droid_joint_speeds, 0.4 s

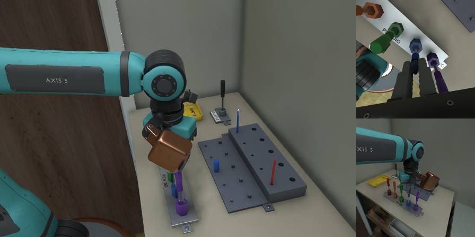R joints 9 -22 120 0 82 117, 423 -57 134, 0 0 -100, 81 -58 -1, 11. Camera 363 -569 597, 13 82 -56, 97 -21 -8

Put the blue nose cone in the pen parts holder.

[-0.01, 0.00, 0.00, -0.01, -0.01, -2.01, 0.92]
